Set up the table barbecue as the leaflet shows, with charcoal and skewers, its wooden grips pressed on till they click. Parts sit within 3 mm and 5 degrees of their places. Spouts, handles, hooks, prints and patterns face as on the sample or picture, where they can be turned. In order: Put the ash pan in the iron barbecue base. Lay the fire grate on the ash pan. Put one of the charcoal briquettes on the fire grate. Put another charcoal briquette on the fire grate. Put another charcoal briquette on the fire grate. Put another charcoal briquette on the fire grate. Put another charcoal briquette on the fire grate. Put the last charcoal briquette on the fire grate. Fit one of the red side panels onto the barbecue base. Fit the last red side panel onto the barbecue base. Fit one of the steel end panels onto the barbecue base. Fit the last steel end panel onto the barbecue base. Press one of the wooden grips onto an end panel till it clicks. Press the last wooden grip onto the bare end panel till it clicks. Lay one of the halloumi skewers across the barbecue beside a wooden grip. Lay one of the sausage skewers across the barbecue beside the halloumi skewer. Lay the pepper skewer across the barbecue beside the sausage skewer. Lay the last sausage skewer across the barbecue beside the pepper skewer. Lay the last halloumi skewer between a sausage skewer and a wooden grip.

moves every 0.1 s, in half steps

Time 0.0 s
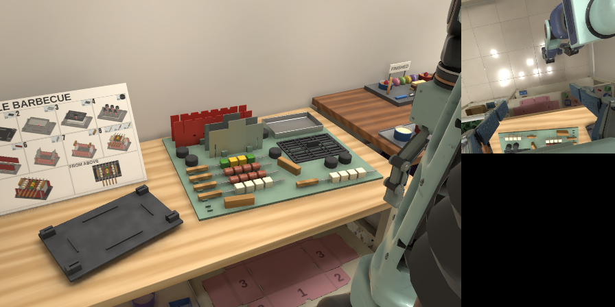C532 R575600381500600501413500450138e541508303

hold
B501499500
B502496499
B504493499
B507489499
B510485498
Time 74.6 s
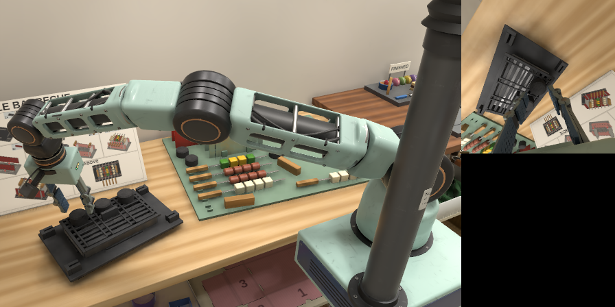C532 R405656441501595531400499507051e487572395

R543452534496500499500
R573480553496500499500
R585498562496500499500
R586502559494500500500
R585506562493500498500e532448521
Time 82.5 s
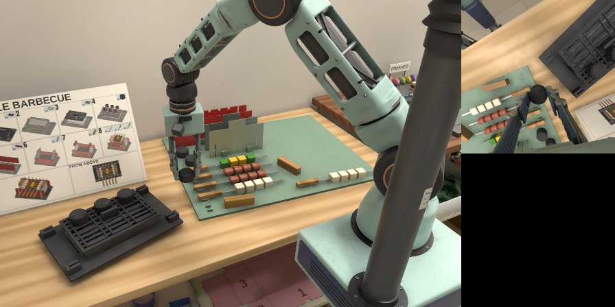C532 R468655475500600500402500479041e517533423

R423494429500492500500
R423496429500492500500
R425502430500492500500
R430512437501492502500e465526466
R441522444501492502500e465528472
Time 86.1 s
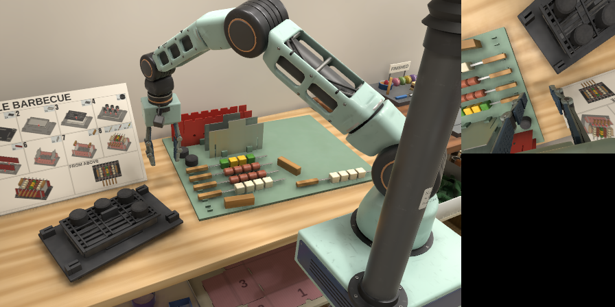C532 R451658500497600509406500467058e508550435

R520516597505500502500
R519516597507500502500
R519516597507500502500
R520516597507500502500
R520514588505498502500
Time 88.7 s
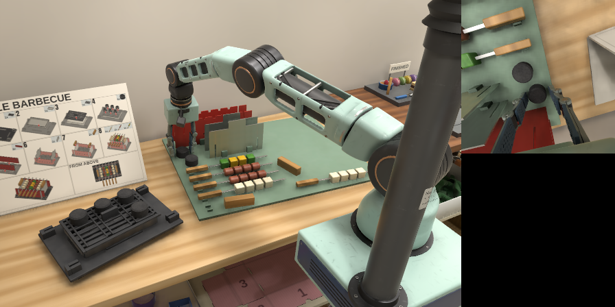C532 R459675537494599516406500466053e513580458

hold
hold
hold
R500500500501500502492
hold
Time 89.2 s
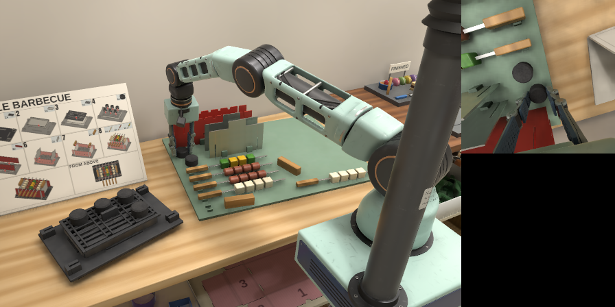C532 R459675537494599516406500466041e513580458

hold
hold
hold
R500486500
R499472496
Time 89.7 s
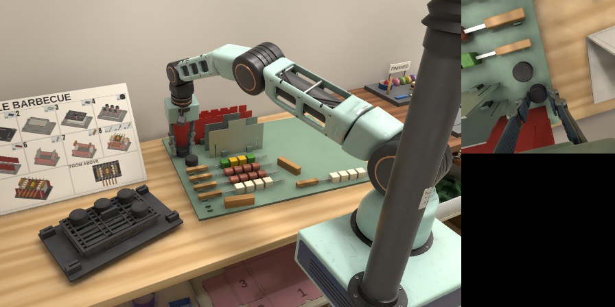C532 R459674537494598516406499466040e513579458

R493454479
R486446458
R475450434
R466464412499500498500
R462474403e472446431
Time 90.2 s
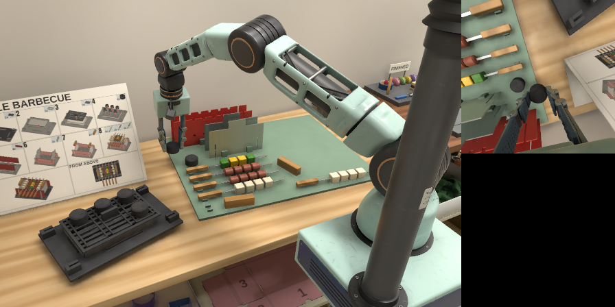C532 R453662523493598516406499466040e510562448

R462476403499502498500e474454431
R463478405
R462480403
R462482403
R460480402
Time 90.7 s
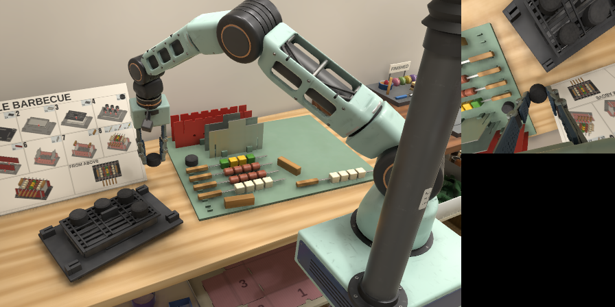C532 R443656496494598517406500467040e505551430

R462480401
R462482403500502500500
R463480405
R462480401
R462482403
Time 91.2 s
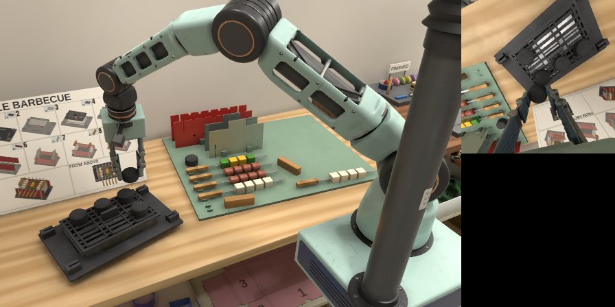C532 R431650466494598517405500468040e503545413

R461484404
R461484404
R461490404
R460500402499502498500
R464514407
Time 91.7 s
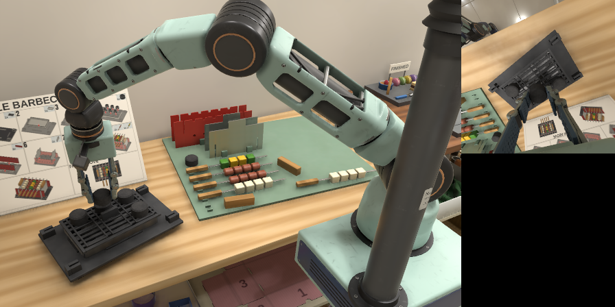C532 R420648439495598517405501469040e500545399

R469534422
R478550442
R486550467499500503500
R496534489
R500516500
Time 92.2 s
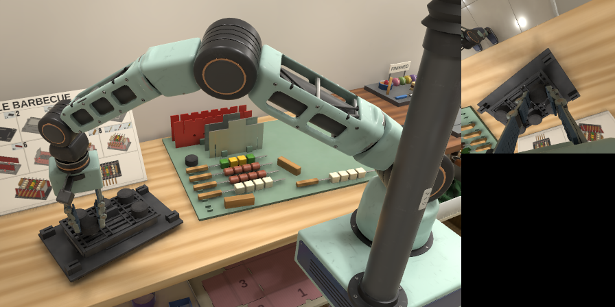C532 R416659428495598517405500469040e496552393

hold
hold
hold
R502506499
R502512499
R500518500
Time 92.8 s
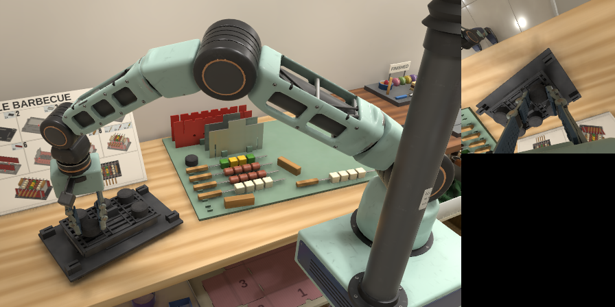C532 R416660428494598517405500469040e495552393

R500518500
R500516500
R500510500501500502510
hold
hold
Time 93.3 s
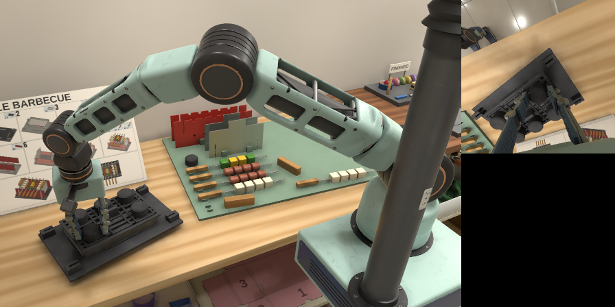C532 R416664428494598517405499469051e494554393

hold
hold
hold
R500488500
R500474500
R503452503
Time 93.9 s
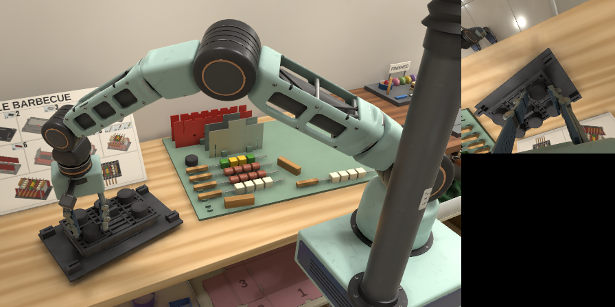C532 R416660428494598517405499469051e495552393

R506438513500500500507
R523452543497500499500
R538478574495498498500
R546498590
R545502588495500498500
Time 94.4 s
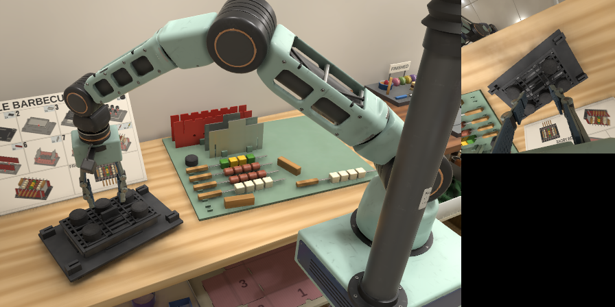C532 R425652444495599514405499468058e501545401

R546504586495500498500
R547506587
R547508587496500499500
R547508587495500498500e509506550
R548508589495500498500
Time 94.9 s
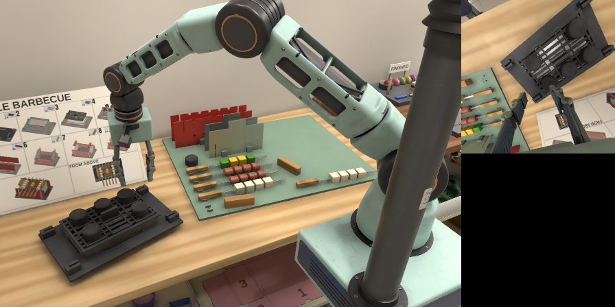C532 R438654469496599510405500468058e504544416

R545508588495498498500
R545506588
R547508587497500499500
R547508587495500498500
R544510586
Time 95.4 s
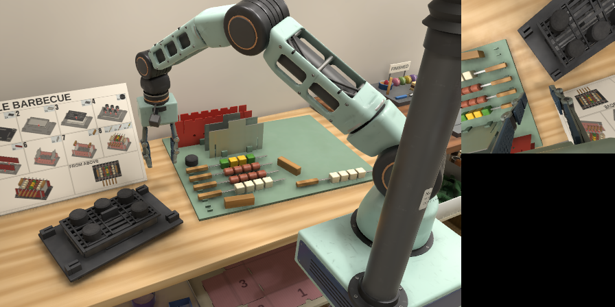C532 R451656493498600505406500467058e508548432

R544512586497500499500
R546510586496500499500
R547514587495500498500
R544518586
R539522577497498499500
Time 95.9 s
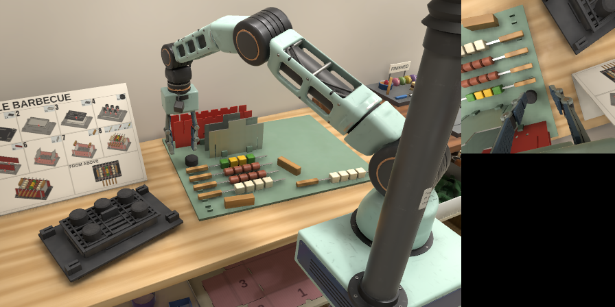C532 R463660517500600501406500466058e513559448

R535524564
R523526541498500501500
R508522518
R502514506
R500504500502500499500
